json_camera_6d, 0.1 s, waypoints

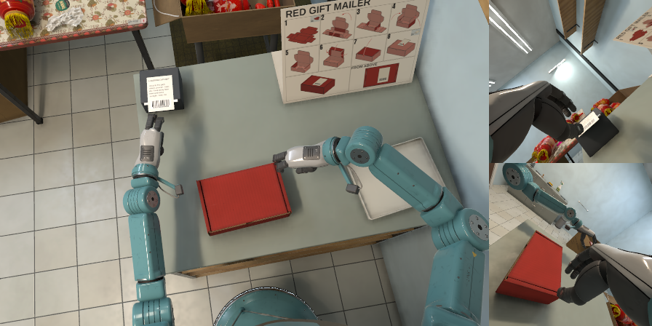R 119 16 1028, -18 27 95, -98 -16 -14, 31, tips 15 24 124, 21 70 125, 4 70 125. L -231 -95 1098, 2 -50 87, 0 87 50, 26, tips 15 -26 124, 21 -67 125, 4 -67 125. Base. Camera 1952, 0 -30 -95
{"right": {"position": [0.119, 0.016, 1.028], "rotation": [-0.110, 0.949, -0.294, -0.978, -0.156, -0.139], "gripper": 0.031, "thumb": [0.015, 0.024, 0.124], "index": [0.021, 0.070, 0.125], "middle": [0.004, 0.070, 0.125]}, "left": {"position": [-0.231, -0.095, 1.098], "rotation": [1.000, 0.014, -0.019, -0.003, 0.867, 0.497], "gripper": 0.026, "thumb": [0.015, -0.026, 0.124], "index": [0.021, -0.067, 0.125], "middle": [0.004, -0.067, 0.125]}, "base": [0.000, 0.000, 0.000]}

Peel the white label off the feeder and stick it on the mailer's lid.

{"right": {"position": [0.119, 0.016, 1.028], "rotation": [-0.112, 0.949, -0.296, -0.978, -0.159, -0.138], "gripper": 0.031, "thumb": [0.015, 0.024, 0.124], "index": [0.021, 0.069, 0.125], "middle": [0.004, 0.070, 0.125]}, "left": {"position": [-0.239, -0.131, 1.116], "rotation": [0.992, -0.117, 0.036, 0.088, 0.883, 0.461], "gripper": 0.027, "thumb": [0.015, -0.026, 0.124], "index": [0.021, -0.068, 0.125], "middle": [0.004, -0.068, 0.125]}, "base": [0.000, 0.000, 0.000]}
